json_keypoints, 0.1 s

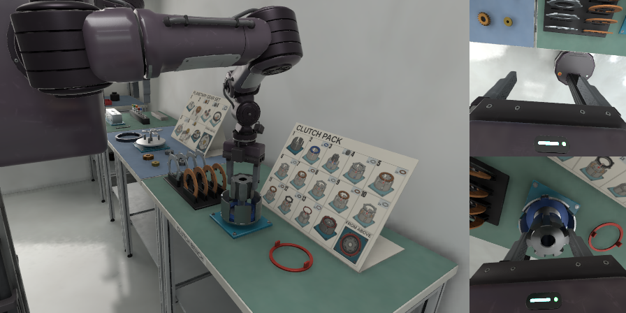R 502 -4 131, 0 0 -100, 50 -86 0, 68. L 339 385 331, 0 0 -100, 0 -100 0, 110. Base. Camera 31 -666 495, 52 79 -33, 84 -54 3
{"right": {"points": [501.3, -4.1, 250.8, 479.4, 33.7, 130.6, 523.8, -42.5, 130.9]}, "left": {"points": [339.4, 385.3, 451.5, 339.1, 320.1, 331.6, 339.1, 450.1, 331.3]}, "base": [0.0, 0.0, 0.000]}

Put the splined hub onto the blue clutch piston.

{"right": {"points": [500.6, -3.7, 240.7, 481.1, 29.8, 120.6, 520.5, -37.8, 120.9]}, "left": {"points": [338.9, 385.3, 451.5, 338.6, 320.0, 331.7, 338.6, 450.0, 331.4]}, "base": [0.1, 0.0, 0.000]}
